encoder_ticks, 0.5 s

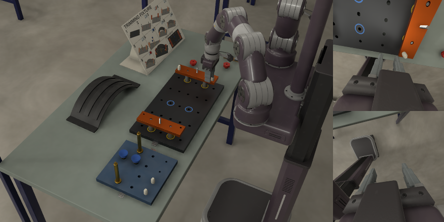R joints 86 -6 26 126 0 33 -86, 76 -442 301, 0 -1 -100, 0 -100 1, 74. L joints -49 40 33 70 0 36 50, 354 -158 148, 0 0 -100, 1 -100 0, 32. Torso joints 833. Base. Camera -126 1232 1320, 33 -64 -69, -89 -46 0
3032,1979,2348,3482,2049,2427,1065,74,1485,2504,2428,2849,2050,2454,2613,32,833,0,0,2048

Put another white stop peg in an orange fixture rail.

3032,1980,2348,3481,2049,2426,1065,74,1625,2359,2545,3040,2047,2297,2476,32,833,0,0,2048
